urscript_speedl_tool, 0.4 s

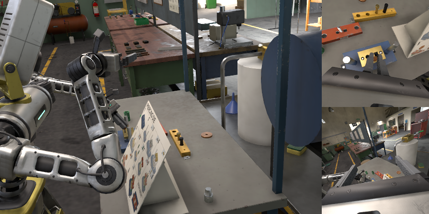R -163 227 1057, 32 7 94, 94 4 -33, 110. L -222 613 1372, 63 75 -21, -32 0 -95, 12. Base. Camera 703, -3 37 93, 100 9 0

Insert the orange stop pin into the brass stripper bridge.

speedl(in_tool([0.000, 0.000, 0.000, 0.00, 0.00, 0.00]), a=5) # right
rq_move(0) # right
speedl(in_tool([-0.023, 0.000, 0.026, 0.00, 0.00, 0.00]), a=5) # left
rq_move(255) # left
set_base([0.000, 0.000, 0.000])
